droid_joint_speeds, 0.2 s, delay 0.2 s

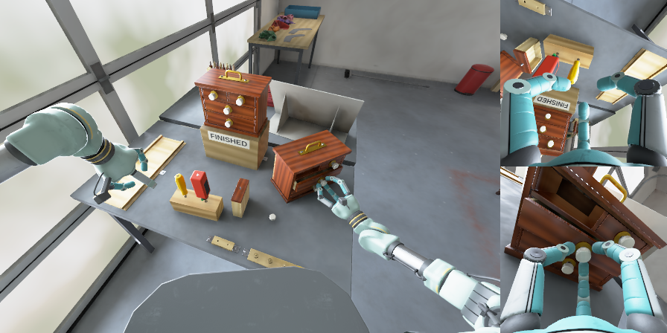R joints 12 48 -46 78 39 35 79, 562 -326 892, 93 37 0, 37 -93 6, 31, tips 0 -24 146, 21 12 146, -20 12 146. L joints 67 58 -61 119 108 -106 25, 485 269 1066, 28 -14 -95, -40 88 -25, 43, tips 0 30 132, 26 -14 132, -25 -15 132. Torso joints 473. Base. Head -4 47. Camera 105 -6 1509, 68 -5 -73, -7 -100 0

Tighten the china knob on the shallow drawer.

[-0.21, -0.18, 0.50, 0.04, -0.65, -0.23, -1.42, 0.78, 0.000, 0.000, 0.000, 0.000, 0.000, 0.000, 0.000, 0.000, 0.000, 0.00, 0.00, 0.00, 0.00, 0.00, 0.00, 0.00, 0.70, 0.000, 0.000, 0.000, 0.000, 0.000, 0.000, 0.000, 0.000, 0.000, 0.000, 0.000, 0.000, 0.00, 0.00, 0.00]
